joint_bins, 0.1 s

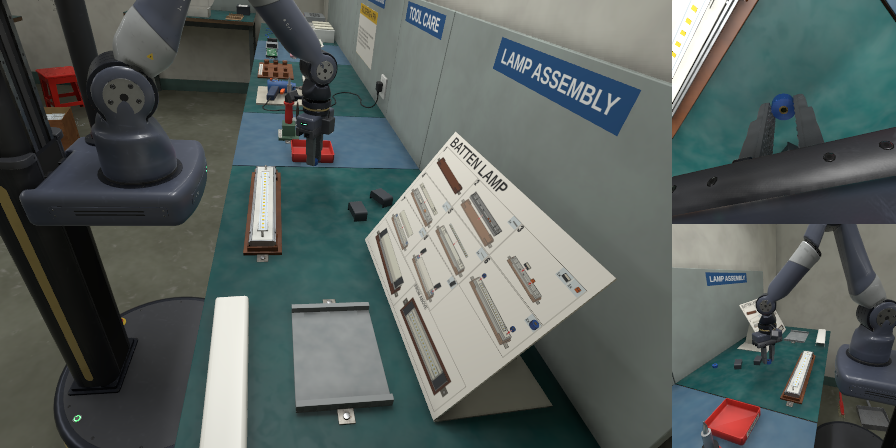R joints -18 38 101 -1 40 -129, 439 122 99, 1 -1 -100, 54 84 0, 23. Torso joints 536. Base. Camera 348 -779 527, 15 81 -57, 99 -12 9

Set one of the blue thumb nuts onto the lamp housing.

118 124 138 128 123 106 1 128 128 128 128
